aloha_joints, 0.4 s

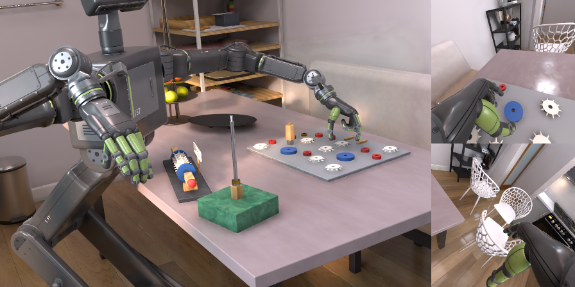R joints 94 112 -66 130 -96 84 -142, 299 -461 268, 0 0 -100, 94 -35 0, 96, tips 15 -12 123, 21 106 124, 4 106 125, -13 107 122, -28 104 102. L joints 83 62 -99 70 115 -35 6, 597 383 75, 2 -43 -90, -100 -6 1, 44, tips 15 -6 124, 15 -87 125, 6 -43 74, -10 -41 66, -22 -39 60. Torso joints 338. Base. Camera 816 -1284 604, -35 89 -30, 93 35 -8
[1.454, 1.082, -1.735, 1.214, 2.013, -0.606, 0.099, 0.46, 0.015, -0.006, 0.124, 0.015, -0.087, 0.125, 0.006, -0.043, 0.074, -0.010, -0.041, 0.066, -0.022, -0.039, 0.060, 1.643, 1.950, -1.147, 2.269, -1.672, 1.461, -2.471, 1.00, 0.015, -0.012, 0.123, 0.021, 0.106, 0.124, 0.004, 0.106, 0.125, -0.013, 0.107, 0.122, -0.028, 0.104, 0.102, 0.338, 0.000, 0.000, 0.000]

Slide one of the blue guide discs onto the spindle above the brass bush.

[1.445, 1.076, -1.726, 1.189, 2.010, -0.611, 0.091, 0.46, 0.014, -0.006, 0.124, 0.015, -0.087, 0.125, 0.006, -0.043, 0.074, -0.010, -0.041, 0.066, -0.021, -0.039, 0.060, 1.643, 1.950, -1.147, 2.270, -1.673, 1.460, -2.471, 1.00, 0.015, -0.012, 0.123, 0.021, 0.106, 0.124, 0.004, 0.106, 0.125, -0.013, 0.107, 0.122, -0.028, 0.104, 0.102, 0.338, 0.000, 0.000, 0.000]
